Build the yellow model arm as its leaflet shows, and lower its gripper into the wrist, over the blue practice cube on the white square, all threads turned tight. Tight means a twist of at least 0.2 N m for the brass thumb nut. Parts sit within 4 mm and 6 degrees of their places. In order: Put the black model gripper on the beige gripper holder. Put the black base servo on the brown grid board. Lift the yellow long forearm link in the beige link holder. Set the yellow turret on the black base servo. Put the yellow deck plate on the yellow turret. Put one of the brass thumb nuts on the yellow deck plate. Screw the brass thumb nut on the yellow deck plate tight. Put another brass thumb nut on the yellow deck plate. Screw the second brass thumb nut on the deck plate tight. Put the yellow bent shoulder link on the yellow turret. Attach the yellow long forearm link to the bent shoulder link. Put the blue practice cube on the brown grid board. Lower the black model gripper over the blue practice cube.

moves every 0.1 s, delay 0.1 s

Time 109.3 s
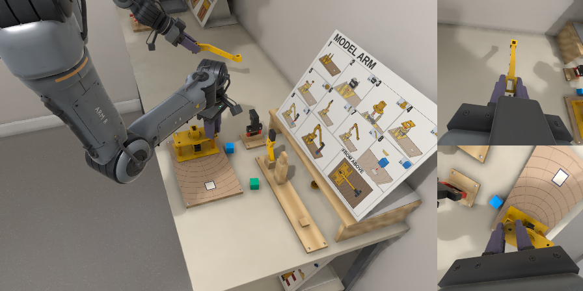C545 R497679441500600500433500425025e452617362 L482655528573567513518500402022e395548548

R500500500500550500500
R500500500500551500500
R500500500500550500500
R500500499500550500500e499498508
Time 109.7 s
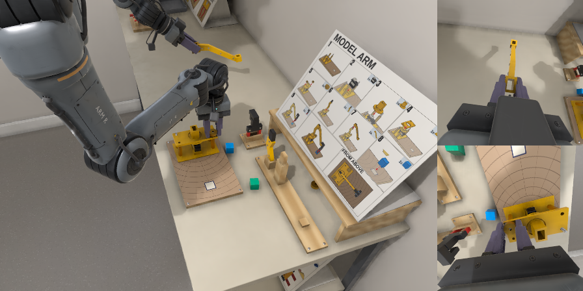C545 R497679441500600500400500495025e452617363 L482655528573567513518500402022e395548548

R500500499501550500500
R500500499501550500500
R500500500500550501500
R500500500500551501500
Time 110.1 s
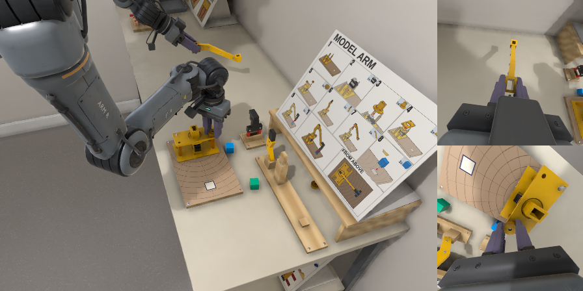C545 R497679441501600500425500567025e452616367 L482655528573567513518500402022e395548548

R500500500500547500510
R500500500500528500509
R500500500501509500500
hold
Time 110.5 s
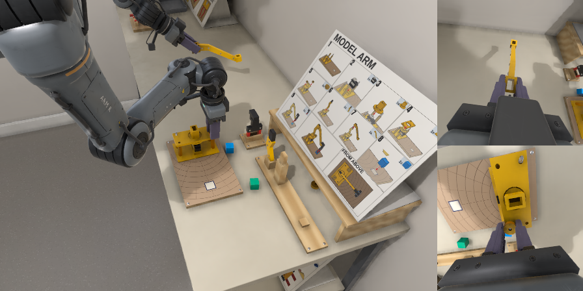C545 R497679441501600500471500596025e452615370 L482655528573567513518500402022e395548548

hold
hold
R500500500500496501500
R500500500500478500500
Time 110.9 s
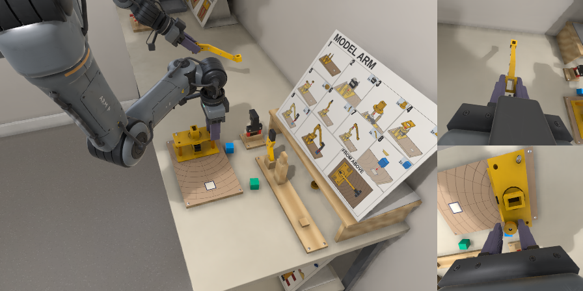C545 R497679440500600501471500596034e451615370 L482655528573567513518500402022e395548548

R500500500500459500500
R499500499500451500500
R500500500500449500500
R500500500500449500500
